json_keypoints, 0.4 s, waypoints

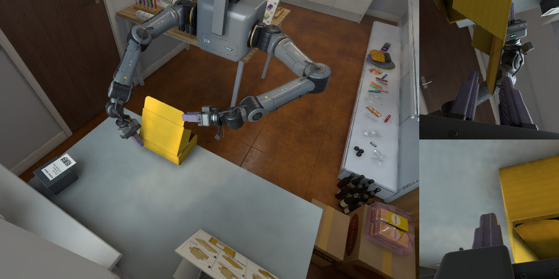R 688 -87 830, 2 50 -87, -100 4 0, 0. L 563 111 1028, 16 -93 -34, 90 0 44, 30. Base. Camera 1099 476 1705, -56 -26 -79, -49 87 6
{"right": {"points": [685.1, -147.0, 933.5, 697.7, -87.3, 829.7, 677.7, -86.5, 829.7]}, "left": {"points": [543.7, 222.4, 1068.3, 585.5, 111.1, 1038.4, 540.7, 111.3, 1016.7]}, "base": [0.0, 0.0, 0.000]}

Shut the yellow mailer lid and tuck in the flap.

{"right": {"points": [684.8, -146.8, 934.0, 697.4, -87.0, 830.3, 677.4, -86.2, 830.2]}, "left": {"points": [556.7, 204.4, 1066.7, 584.0, 93.1, 1029.9, 565.7, 93.1, 1021.7]}, "base": [-0.2, 0.0, 0.000]}
